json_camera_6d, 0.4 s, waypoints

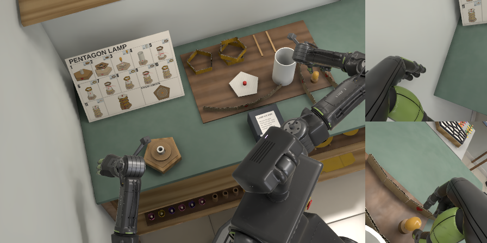R 543 -215 1912, 10 45 89, 90 -43 12, 23, tips 15 20 124, 15 73 125, 7 44 75, -10 41 67, -21 39 60. L -215 171 1625, 10 46 88, 87 39 -30, 96, tips 15 12 123, 21 -106 124, 4 -106 125, -13 -107 122, -28 -104 102. Base. Camera 1740, -9 -46 -88
{"right": {"position": [0.543, -0.215, 1.912], "rotation": [-0.434, -0.781, 0.449, 0.895, -0.430, 0.118], "gripper": 0.023, "thumb": [0.015, 0.020, 0.124], "index": [0.015, 0.073, 0.125], "middle": [0.007, 0.044, 0.075], "ring": [-0.010, 0.041, 0.067], "little": [-0.021, 0.039, 0.060]}, "left": {"position": [-0.215, 0.171, 1.625], "rotation": [0.483, -0.797, 0.363, 0.871, 0.392, -0.298], "gripper": 0.096, "thumb": [0.015, 0.012, 0.123], "index": [0.021, -0.106, 0.124], "middle": [0.004, -0.106, 0.125], "ring": [-0.013, -0.107, 0.122], "little": [-0.028, -0.104, 0.102]}, "base": [0.000, 0.000, 0.000]}

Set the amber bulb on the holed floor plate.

{"right": {"position": [0.547, -0.199, 1.935], "rotation": [-0.434, -0.781, 0.449, 0.895, -0.430, 0.118], "gripper": 0.014, "thumb": [0.015, 0.029, 0.124], "index": [0.015, 0.065, 0.125], "middle": [0.007, 0.044, 0.075], "ring": [-0.010, 0.041, 0.067], "little": [-0.021, 0.039, 0.060]}, "left": {"position": [-0.215, 0.171, 1.625], "rotation": [0.483, -0.797, 0.362, 0.871, 0.392, -0.297], "gripper": 0.096, "thumb": [0.015, 0.012, 0.123], "index": [0.021, -0.106, 0.124], "middle": [0.004, -0.106, 0.125], "ring": [-0.013, -0.107, 0.122], "little": [-0.028, -0.104, 0.102]}, "base": [0.000, 0.000, 0.000]}
